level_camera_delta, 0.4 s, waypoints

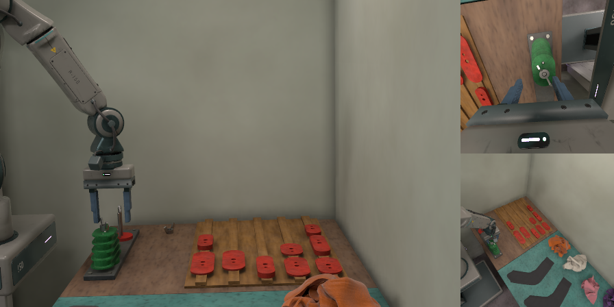R -288 360 1364, 0 100 0, -100 0 3, 62. Base. Camera 478, -1 16 99, 100 3 0

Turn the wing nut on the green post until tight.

R544501497501492501499 B500500500
